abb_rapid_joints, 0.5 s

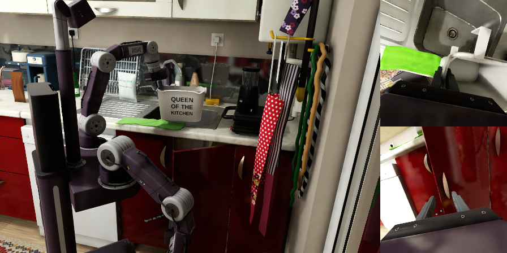R joints 57 112 74 63 87 -6, 333 -178 579, 49 87 0, 87 -49 0, 49. L joints 9 9 75 3 82 43, 443 234 1053, 24 -1 -97, 77 -61 19, 12. Torso joints 497. Camera -228 -1145 1412, 50 80 -32, 85 -52 4
T_ROB_R: MoveAbsJ [56.6,111.7,74.4,63.1,87.3,-5.7], vmax, fine, tool0;
T_ROB_R: g_MoveTo 49.3;
T_ROB_L: MoveAbsJ [9.3,8.5,75.5,2.8,82.4,42.9], vmax, fine, tool0;
T_ROB_L: g_MoveTo 12.2;
Set_torso [497.2];

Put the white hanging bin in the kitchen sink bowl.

T_ROB_R: MoveAbsJ [56.7,111.7,74.4,63.0,87.3,-5.7], vmax, fine, tool0;
T_ROB_L: MoveAbsJ [25.5,27.6,49.4,7.6,90.4,23.4], vmax, fine, tool0;
T_ROB_L: g_MoveTo 0.0;
